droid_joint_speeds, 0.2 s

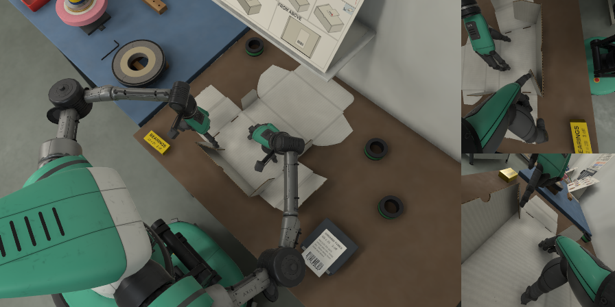R joints 69 17 -63 68 85 -66 -49, 560 28 15, 2 2 -100, 6 100 2, 96, tips 15 -13 123, 21 106 124, 4 106 125, -13 107 122, -28 104 102. L joints 77 59 -71 115 80 -91 -4, 415 220 86, -29 46 -84, -46 71 54, 58, tips 16 -21 107, 32 -145 95, 7 -44 75, -10 -40 66, -21 -39 60. Torso joints 221. Base. Camera 235 -327 1183, 19 33 -92, 71 -70 -11

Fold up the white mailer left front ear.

[0.00, 0.00, 0.00, 0.00, 0.00, 0.00, 0.00, 0.00, 0.000, 0.000, 0.000, 0.000, 0.000, 0.000, 0.000, 0.000, 0.000, 0.000, 0.000, 0.000, 0.000, 0.000, 0.000, 0.01, 0.00, 0.01, -0.01, 0.01, -0.01, -0.02, 0.44, 0.000, 0.000, 0.000, -0.037, 0.037, 0.040, 0.000, 0.000, 0.000, 0.000, 0.000, 0.000, 0.000, 0.000, 0.000, 0.000, 0.000, 0.000, 0.00]
